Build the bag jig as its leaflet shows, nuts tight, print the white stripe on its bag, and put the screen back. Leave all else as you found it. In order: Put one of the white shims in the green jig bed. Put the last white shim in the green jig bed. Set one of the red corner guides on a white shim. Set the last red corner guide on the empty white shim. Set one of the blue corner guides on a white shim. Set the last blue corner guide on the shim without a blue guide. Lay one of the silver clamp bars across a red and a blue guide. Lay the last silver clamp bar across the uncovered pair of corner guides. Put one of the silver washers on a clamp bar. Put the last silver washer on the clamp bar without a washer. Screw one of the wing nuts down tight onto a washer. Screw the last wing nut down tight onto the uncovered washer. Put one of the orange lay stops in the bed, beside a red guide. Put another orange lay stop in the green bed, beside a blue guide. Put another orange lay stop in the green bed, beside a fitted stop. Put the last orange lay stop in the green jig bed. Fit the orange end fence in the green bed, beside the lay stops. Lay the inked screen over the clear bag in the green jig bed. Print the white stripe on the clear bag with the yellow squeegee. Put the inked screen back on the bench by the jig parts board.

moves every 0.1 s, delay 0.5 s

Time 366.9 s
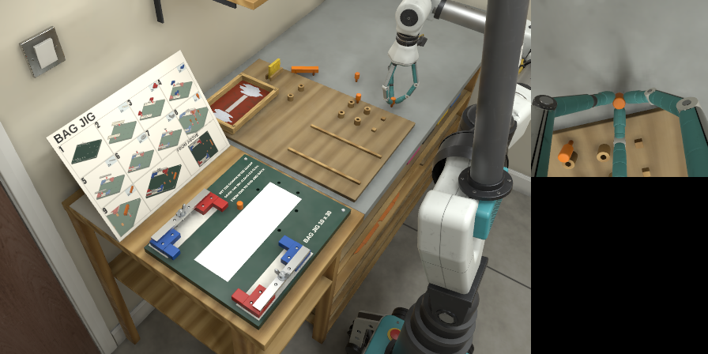C547 R599744556500600500517500401011t500488699i510506699m490506699e681682520

R482473475
R470482459
R460492445
R456497438
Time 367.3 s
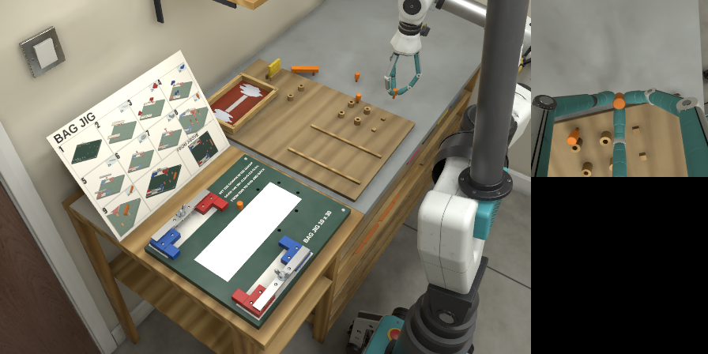C547 R599735556500600500517500401011t500487699i510506699m490506699e679683522

R455499437
R455499436
R454499437
R454499436
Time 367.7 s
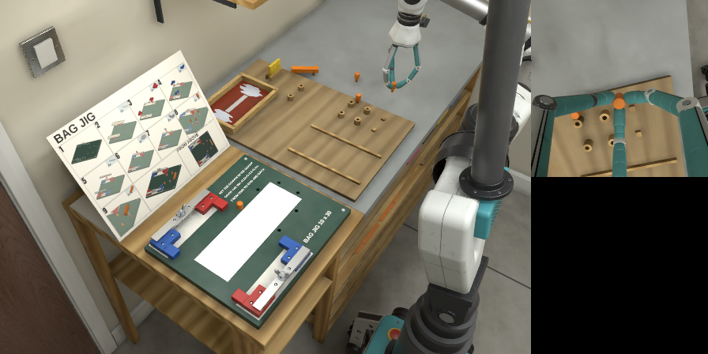C547 R594727550500600500517500401011t500487699i510506699m490506699e675682525

R454499437e436495523
R455499436499501500500e430494520
R455498436e426491516
R455499436
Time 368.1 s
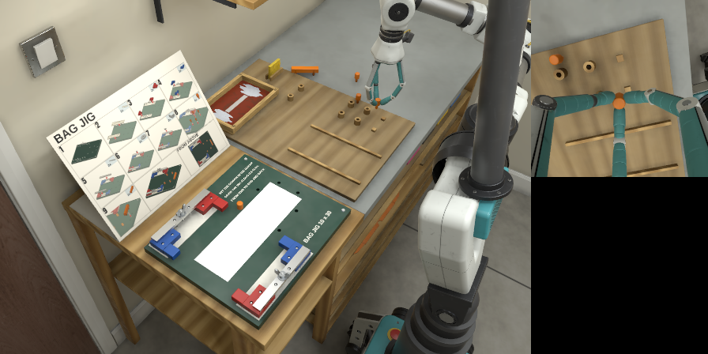C547 R577727526500600501517501401011t500487699i510506699m490506699e658681535

R455499437
R454499437
R454499437
R454499436e417490483
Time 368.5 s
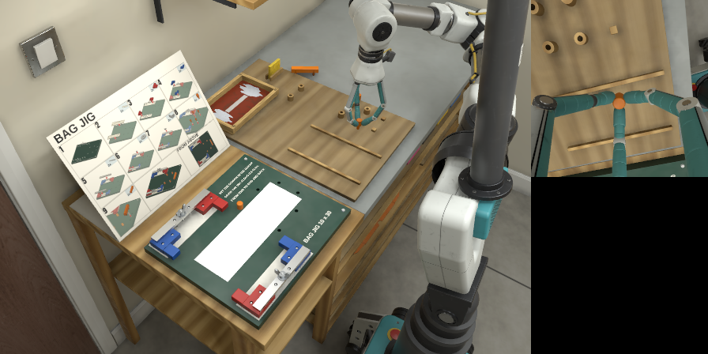C547 R561727505500600501517501401011t500487699i510506699m490506699e633678542

R455499436e420489476
R455499436500501501500e424489471
R455499437e428491466
R455499437
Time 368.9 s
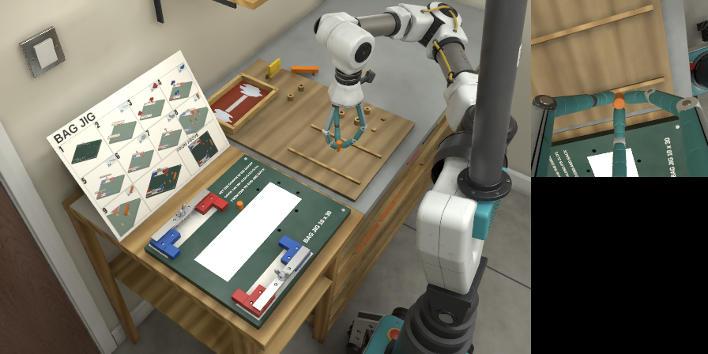C547 R547727486500600500516500401011t500487699i510506699m490506699e610676543

R457501439
R459505441
R467513453
R479523470
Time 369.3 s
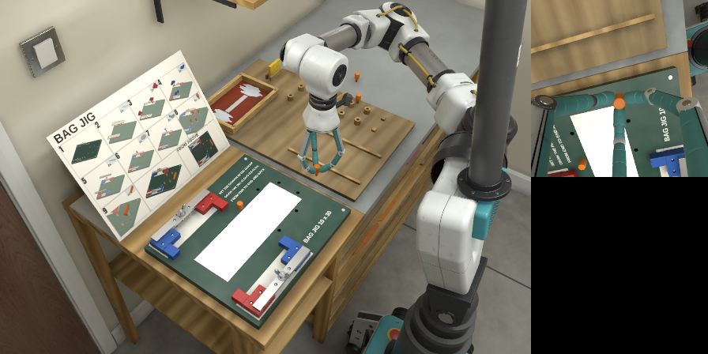C547 R531727464501600501516500401011t500487699i510506699m490506699e579672535

R491528486
R497529495
R500522499
R500513499
